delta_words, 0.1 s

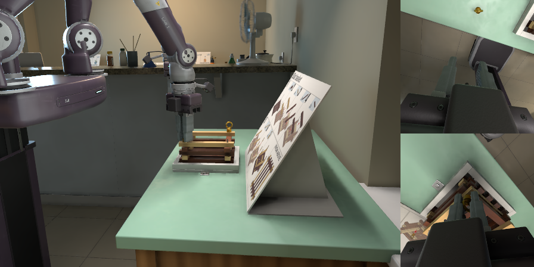R -49 241 918, 0 100 0, -74 0 67, 14. L -102 166 1203, -1 100 0, 0 0 -100, 36. Base. Camera 338, -1 25 97, 100 2 0

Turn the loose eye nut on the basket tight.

R right 0 cw 2 close 14 L right 0 tipaway 0 B500500500
